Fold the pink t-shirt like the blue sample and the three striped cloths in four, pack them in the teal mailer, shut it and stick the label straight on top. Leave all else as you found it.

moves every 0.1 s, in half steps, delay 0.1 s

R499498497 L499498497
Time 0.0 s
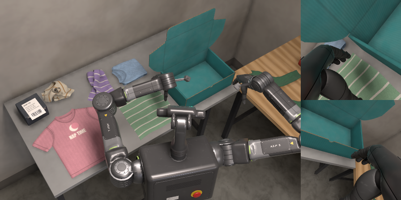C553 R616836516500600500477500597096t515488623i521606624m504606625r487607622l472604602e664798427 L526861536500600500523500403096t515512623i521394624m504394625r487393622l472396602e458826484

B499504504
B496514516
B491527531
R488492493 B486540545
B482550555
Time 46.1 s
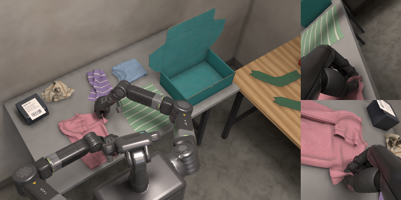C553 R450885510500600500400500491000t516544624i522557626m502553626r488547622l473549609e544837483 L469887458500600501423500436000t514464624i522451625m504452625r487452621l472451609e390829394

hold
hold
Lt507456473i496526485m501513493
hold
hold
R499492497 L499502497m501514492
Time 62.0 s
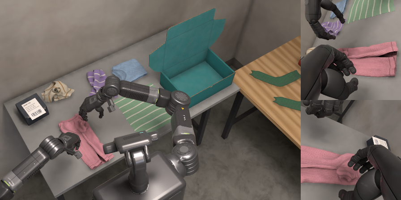C553 R441856484501600501404501473051t515514624i521580625m504580625r487581622l472583609e536827486 L424853441500600501468501405013t516463622i521437624m504434624r487431622l472429609e369808353

R471556466501468498500 L441498502500494500500
R472558467500472500500 L440498504500494500500
R475562470499476502500 L436498508500492500500
R478566474502480501500e474526485 L434498514499492502500e498494488
R484566481502486501500e480524485 L440498519499492502500e499492497
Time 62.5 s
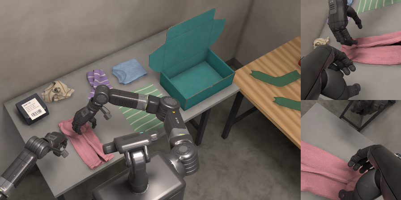C553 R433871477501600501413502450051t515514624i521580625m504580625r487581622l472583609e527834483 L408854442500600500474500404026t514473625i521432625m504432625r487431622l472429609e369808348

R491562485500492500500e488524487 L449498520500492500500
R497554492 L465498516500494500500
R502542496 L478498511
R503530499 L491496507
R503520499 L497496503502498501500
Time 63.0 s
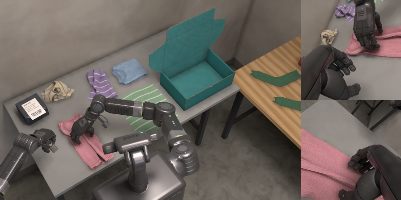C553 R431885474502600501416502446051t515514624i521580625m504580625r487581622l472583609e525839480 L398854446500600500478500402026t514473625i521432625m504432625r487431622l472429609e369807348

R503512499
hold
hold
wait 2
L502498501
L504498502
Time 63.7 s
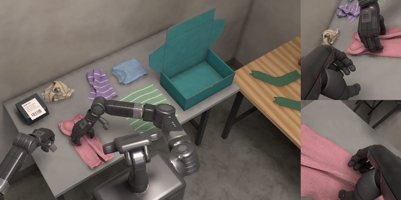C553 R431887474501600501416502446051t515514624i521580625m504580625r487581622l472583609e526839480 L398853447500600501479501402026t514473625i521432625m504432625r487431622l472429609e369807348

Rt500499500
hold
L503498499
Ri500501501m500501500
Rt500497500i500504501m500504500r500503500l500503500
Rt500490500i500511500m500511500r500508500l501506500
Rt500483500i500518499m500518500r500513500l501509499
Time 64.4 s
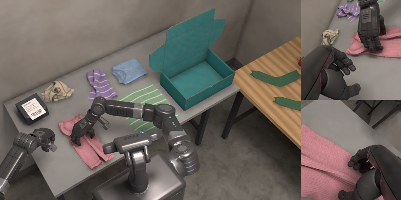C553 R431887474501600501416501446059t515510624i521583626m504584625r487584622l472586609e526839480 L398853447500600501479501402026t514473625i521432625m504432625r487431622l472429609e369807349

Rt500479499i501524498m500523499r500516500l501511497
Rt500483498i501524494m501526497r501514500l500511495
Rt500491498i501517493m501522496r500512500l500509496
Rt500498499i500504498m501514497l499508496
Ri499498501m500505499
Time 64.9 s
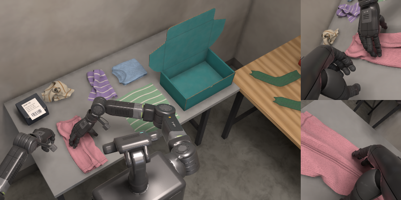C553 R431887474501600501416502446096t515488623i522610623m505619622r487606622l472603603e526840480 L398854447500600501479501402026t514473625i521432625m504432625r487431622l472429609e369807349

Ri499496502m499492503
Ri500497501m499488503
Ri500497501m500489503
Rm500493502
Rm500495501
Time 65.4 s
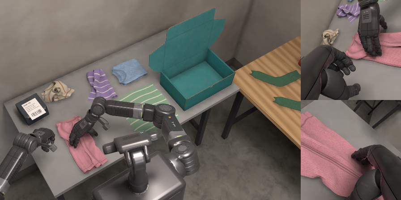C553 R431887474501600501416502446096t515488623i521605624m504608625r487606622l472604602e526839480 L398853447500600501479501402026t514473625i521432625m504432625r487431622l472429609e369807349

Rm500495501
hold
Rm500496501
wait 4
Ri500501499
hold
hold
Ri500501500
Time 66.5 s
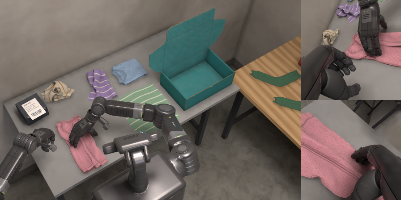C553 R431887474501600501416501446096t515488623i521606624m504606625r487606622l472604602e526839480 L398854447500600501479501402026t514473625i521432625m504432625r487431622l472429609e369807349

hold
Rm500498501
hold
hold
hold
hold
Rm500498500
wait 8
Rm499498500
hold
hold
hold
hold
Rm500498501
hold
hold
hold
hold
Rm501498500
hold
hold
Rm500499501
hold
hold
R502494501 L502498501
R502488501 L501498503
R502472501499502502500 L499498508
R502460501 L497498512500502500500
R503448503499506502500m500501499 L494498519
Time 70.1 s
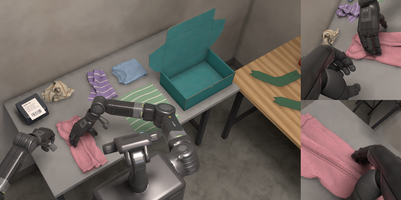C553 R431884475501600501416501446096t515488623i521606624m504605626r487606622l472604602e526838481 L397854448500600501479501402026t514473625i521432625m504432625r487431622l472429609e369807350

R502448505499508502500 L495498524499504502500
R503464503499508502500 L495498517
R502484501
L502496501
hold
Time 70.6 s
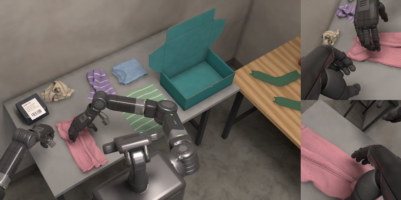C553 R431876476500600500413500450096t515488623i521606624m504606625r487606622l472604602e527835482 L396854452499600500477500403026t514473625i521432625m504432625r487431622l472429609e369808353

hold
R501482513500508500500t500512502i500489502m500494501r500495500l500496502 L498502516t501503500i500498500m500498500r500498500l500498500
R501468529500516500500t500517502i500484502m500488501r500489500l500492504 L495506535500504500500
R499458549500526500500t500516501i500485501m500488500r500489499 L494514552500506500500
R498462562500530500500t500512500i500489500m500489500r500490499l500495503 L496518557500506500500t500501500
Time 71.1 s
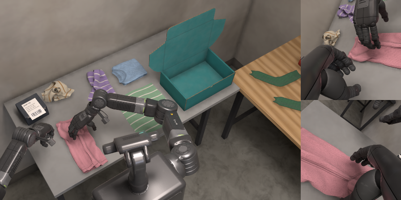C553 R431871480500600500409500459075t515503625i521591626m504596626r487596622l472598606e528833483 L395855457500600500475500403031t515476625i521430625m504430625r487430622l472428609e370809359

R497468570500534500500t500511500i500490500m500489500r500489500l500494503 L498522562500506500500
R495474569500532500500t500514500i500489500m500488500r500487500l500493503 L498524562500506500500
R490482563502530501500t500513500i500489500m500488500r500488500l500489502e491478505 L498526562502506501500e518512561
R487490553502526501500t500510500i500489500m500488500r500488500l500488501 L500524558502504501500
R486498546502522501500t500501500i500494500m500489500r500489500l500489500 L500524558502504501500
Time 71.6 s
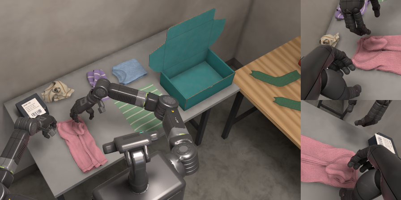C553 R429866495500600500402500481042t515520625i521576626m504579626r487580621l472585610e527828485 L394861471500600500470500404031t515476625i521430625m504430625r487430622l472427609e374812373

R486504540500518500500t500502500i500496500m500494500r500495500l500490500 L503524557502506501500
R485508537500516500500t500502499i500497499m500499499r500496500l500493500 L503524557
R486512533502514501500t501513497i500492498m500498498 L504524554500504500500
R489514528502512501500t500501500i500499500m500499500 L504520547500504500500
R491514518502510501500t501506499i500497500m500497500 L504516538
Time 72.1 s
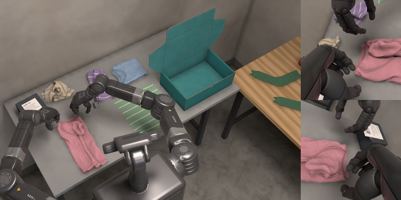C553 R425869506500600500400500497024t515529623i521566624m504571624r487570622l472573609e522828484 L395868486501600500466500406031t515476625i521430625m504430625r487430622l472427609e382816387

R494512510500506500500t500495501i500504501m500499501 L503512525
R495508507t500496501 L503506514
Rm500501500
L499498502
L501498498
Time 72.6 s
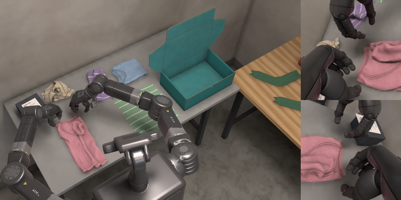C553 R424871508500600500400500500031t515524624i521570625m504570625r487570622l472573609e520828483 L395870490500600500466500406031t515476625i521430625m504430625r487430622l472427609e385817391

hold
hold
R501500498 L500502500502500501500
R497504497501502503500 L501506503
R491512496500502506500 L500512504505500498500
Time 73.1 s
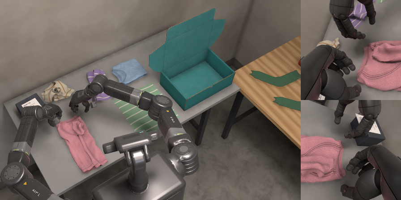C553 R423871508500600501400500500031t515524624i521570625m504570625r487570622l472573609e520829483 L395871491500600501466501406031t515476625i521430625m504430625r487430622l472427609e385818391

R487518495499500508500 L500518506508500497500
R483526493499500508500 L500530506508500497500
R481528492501500509500 L501534509508500497500
R485532494501500509500 L501536507508500497500
R493532497500500506500 L502536505e510522506
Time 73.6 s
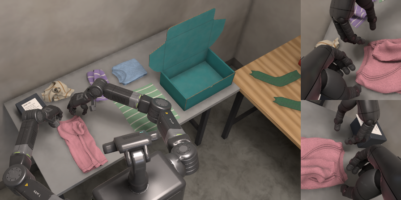C553 R419878507493600500400493500031t515524624i521570625m504570625r487570622l472573609e519833481 L395878493503600507466507406031t515476625i521430625m504430625r487430622l472427609e387824391

R496530498 L501534503503500499500e510516506
R498530499 L501532503
R499528497 L501530498
R501526498 L503526499
R501520498 L503518499
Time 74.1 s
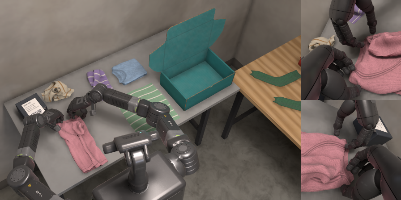C553 R418885507491600500400491500031t515524624i521570625m504570625r487570622l472573609e518837479 L395886494504600508466509406031t515476625i521430625m504430625r487430622l472427609e389828392

R501516498 L503514499
R501508498 L501508498
R501508498 L502510496
hold
L501510498
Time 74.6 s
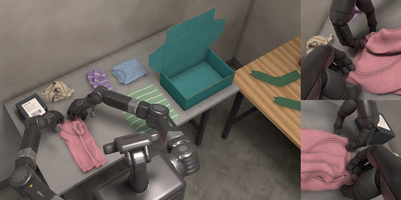C553 R418887507491600500400491500031t515524624i521570625m504570625r487570622l472573609e517838478 L395887494503600508466509406031t515476624i521430625m504430625r487430622l472427609e390828393

hold
R503508499
hold
Rt500505500i500495500m500496500r500495500l500495500 Lt500495500i500504500m500505500r500505500l500505500
hold
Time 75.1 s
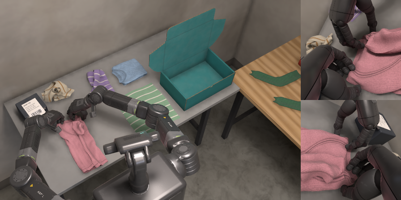C553 R418887507492600500400492500029t515524625i521567626m504568625r487567622l472570609e517838478 L395887494503600508466508406029t515476625i521432625m504433625r487432622l472430609e390828393

Rt500505500i500495500m500496500r500495500l500495500 Li500504500m500505500r500505500l500505500
Rt500506500i500495500m500496500r500495500l500494500 Lt500494500i500504500m500505500r500505500l500505500
Rt500506500i500495500m500496500r500495500l500494500 Li500504500m500505500r500505500l500505500
Rt500506500i500494500m500496500r500495500l500494500 Lt500494500i500505500m500506500r500505500l500505500
Rt500507499i500494500m500495500r500495500l500494500 Lt500493499i500505500m500506500r500505500l500505500
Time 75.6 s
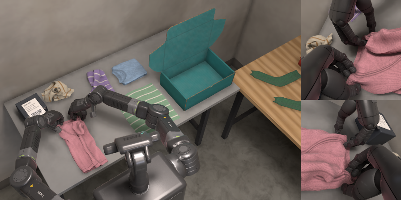C553 R418887507492600500400492500017t515528625i521559626m504562625r487560622l472561610e517838478 L395887494503600508466508406019t515473625i521439625m504441626r487440622l472438609e390828393

Rt500507499i500494500m500495500r500495500l500494500 Lt500492499i500505500m500506500r500505500l501506500
Rt500507499i500494499m500495500r500495500l500494500 Lt500492499i500505500m500506499r500506500l501506500
Rt500505500i500494500m500495500r500495500l500494500 Li500505500m500506500r500506500l500506500
Rt500505500i500494500m500495500r500495500l500494500 Lt500495500i500506500m500506500r500506500l500505500
Rt500505500i500494499m500495500r500494500l501494500 Lt500495500i500507500m500506500r500506500l500505500
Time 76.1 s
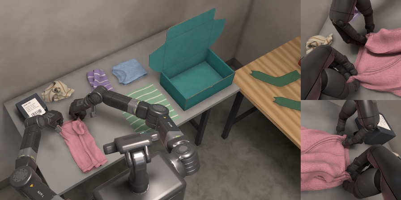C553 R418887507491600500400491500005t515534625i521552626m504556626r487553622l472553610e517838478 L395887494504600508466509406006t515467625i521444626m504448626r487448622l472446609e390829393

Rt500507499i500495498m500494499r500494500 Lt500494500i500508499m500506499r500505500l500505500
Rt500508500m500494500 Lt500492499i500508498
Rt500507500i500496499m500494500 Lt500495499i500505499m500503499
Rt501506498i500498499m500499499 Lt502477492i498513495m501508496
Rt502524491i498487495m500493496 Lt504461481i497522490m502513493
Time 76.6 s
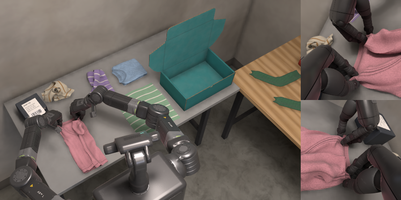C553 R418887507491600500400491500000t515536626i522551626m504551626r487547622l473549610e517838478 L395887494504600508466509406001t515466626i521449626m503451627r487453622l472451609e390829393

Rt505540480i497478490m501489494 Lt507451470i497528485m502516490
Rt508550470i496472485m501485492
Lt507452471
Rt508550469
hold
Rm500485491
hold
